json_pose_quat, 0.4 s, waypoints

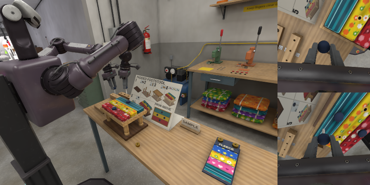R 485 -145 253, -6 13 -99, -92 -39 0, 28. L 495 -18 226, 3 -18 -98, -99 -14 -1, 28. Base. Camera -173 -736 589, 74 54 -41, 55 -83 -10
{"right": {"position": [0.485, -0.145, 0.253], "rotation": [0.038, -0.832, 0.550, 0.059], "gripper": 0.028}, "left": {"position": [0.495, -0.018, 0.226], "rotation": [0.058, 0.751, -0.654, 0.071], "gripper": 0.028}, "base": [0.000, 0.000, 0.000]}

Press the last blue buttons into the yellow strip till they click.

{"right": {"position": [0.409, -0.207, 0.243], "rotation": [0.030, -0.936, 0.338, 0.090], "gripper": 0.015}, "left": {"position": [0.431, -0.085, 0.245], "rotation": [0.073, 0.656, -0.749, 0.061], "gripper": 0.015}}
